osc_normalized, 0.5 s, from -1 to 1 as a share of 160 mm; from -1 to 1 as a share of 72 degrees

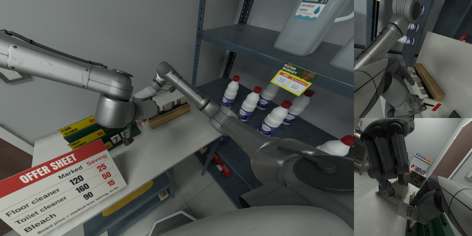R 595 -1 204, -22 27 -94, -22 92 32, 0, tips 17 42 134, 18 57 136, 7 49 68, -12 47 60. L 536 -26 249, 58 14 -80, -20 98 3, 20, tips 14 -25 134, 16 -77 135, 7 -47 80, -11 -44 71. Base. Camera 131 -26 656, 64 -22 -73, -32 -95 0

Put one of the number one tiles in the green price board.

[0.002, 0.000, -0.001, 0.000, 0.002, 0.001, 1.00, 0.000, 0.000, 0.000, 0.000, 0.000, 0.000, 0.000, 0.000, 0.000, 0.000, 0.000, 0.000, 0.000, -0.008, -0.002, -0.001, 0.001, -0.006, 0.62, 0.000, 0.000, 0.000, 0.000, 0.000, 0.000, 0.000, 0.000, 0.000, 0.000, 0.000, 0.000, 0.000, 0.000, 0.000]
